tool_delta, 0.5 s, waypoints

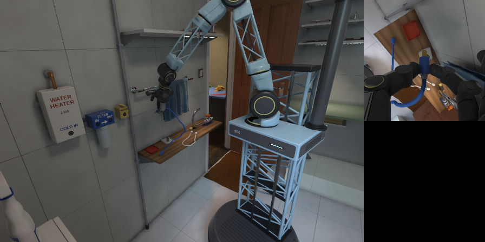R -159 349 1141, -27 86 44, -26 -51 82, 12, tips 0 -19 175, 30 96 176, 0 17 177, -30 94 176. Base. Camera 1467, -2 36 93, 100 4 0

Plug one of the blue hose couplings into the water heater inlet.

R562526403480486537488t500517492i500500500m500471486r500500500 B500500500
